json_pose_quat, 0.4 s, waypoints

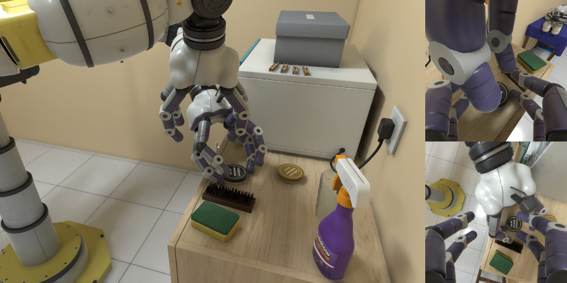R 803 112 156, -12 25 -96, 90 44 0, 110, tips 29 -68 234, 29 67 234, -29 68 234, -29 -68 234. L 892 125 45, 65 -49 -59, -60 -80 0, 76, tips 29 51 235, 29 -51 234, -29 -51 234, -29 51 234. Camera 1096 -485 501, -36 79 -51, 91 42 1
{"right": {"position": [0.803, 0.112, 0.156], "rotation": [0.119, -0.524, -0.840, -0.076], "gripper": 0.110, "thumb": [0.029, -0.068, 0.234], "index": [0.029, 0.067, 0.234], "middle": [-0.029, 0.068, 0.234], "ring": [-0.029, -0.068, 0.234]}, "left": {"position": [0.892, 0.125, 0.045], "rotation": [0.145, 0.844, -0.283, 0.431], "gripper": 0.076, "thumb": [0.029, 0.051, 0.235], "index": [0.029, -0.051, 0.234], "middle": [-0.029, -0.051, 0.234], "ring": [-0.029, 0.051, 0.234]}}

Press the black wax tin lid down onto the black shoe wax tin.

{"right": {"position": [0.803, 0.111, 0.156]}, "left": {"position": [0.893, 0.125, 0.045], "gripper": 0.075, "thumb": [0.029, 0.049, 0.235], "index": [0.029, -0.049, 0.234], "middle": [-0.029, -0.050, 0.234], "ring": [-0.029, 0.050, 0.234]}}
